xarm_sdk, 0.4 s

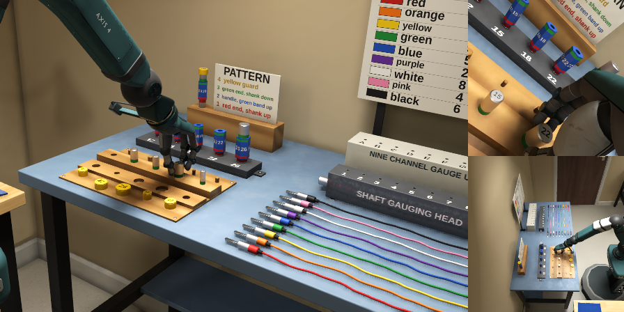R 601 -27 42, 3 -1 -100, 100 -6 3, 26, tips 15 26 124, 24 67 125, 6 68 125. Base. Camera -227 -685 505, 79 49 -38, 55 -84 5
arm.set_servo_cartesian([601.0, -27.4, 41.7, 178.2, 0.7, 86.4])
arm.set_gripper_position(234)
arm.move_thumb(14.8, 26.2, 123.8)
arm.move_index(24.1, 67.3, 125.3)
arm.move_middle(6.4, 67.9, 125.4)
base.move(0.0, 0.0, 0.0)

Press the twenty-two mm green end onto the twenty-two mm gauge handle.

arm.set_gripper_position(15)
arm.move_thumb(14.9, 34.4, 124.7)
arm.move_index(24.2, 58.7, 125.5)
arm.move_middle(6.4, 58.0, 125.5)
